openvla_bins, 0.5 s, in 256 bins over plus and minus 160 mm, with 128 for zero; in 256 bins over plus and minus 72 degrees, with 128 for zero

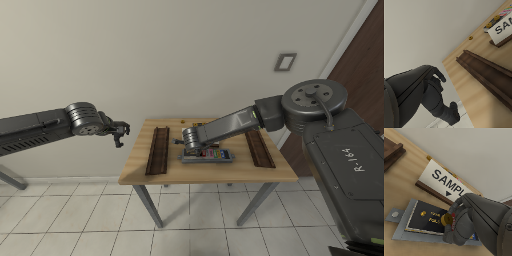R 32 111 601, 0 77 64, 38 -59 71, 10, tips 7 23 91, 15 54 92, 6 38 52, -9 35 48, -17 32 45. L -274 49 527, 0 77 64, 2 64 -77, 33, tips 13 -8 91, 13 -70 93, 6 -37 62, -9 -34 56, -18 -32 49. Base. Camera 507, 0 -77 -64

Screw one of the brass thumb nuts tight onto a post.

128 128 128 128 135 134 0 128 128 128 128 128 128 128 128 128 128 128 128 128 128 128 128 128 128 128 128 128 105 128 128 128 128 128 128 128 128 128 128 128 128 128 128 128 128 128 128
